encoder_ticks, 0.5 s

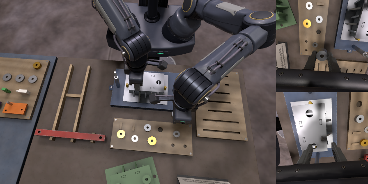R joints -28 31 2 97 -21 63 -48, 425 -33 133, 0 0 -100, 100 1 0, 50. L joints 13 55 64 68 -63 97 -46, 559 116 169, 0 0 -100, -100 -1 0, 29. Torso joints 484. Base. Camera 765 11 801, -40 -5 -91, -10 100 -2
1724,2406,2076,3155,1813,2765,1496,50,2201,2678,2776,2817,1332,3150,1522,29,484,0,0,2048

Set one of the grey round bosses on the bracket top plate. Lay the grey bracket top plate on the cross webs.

1867,2425,2052,3030,1809,2816,1307,46,2227,2608,2802,2997,1396,3105,1783,0,484,0,0,2048
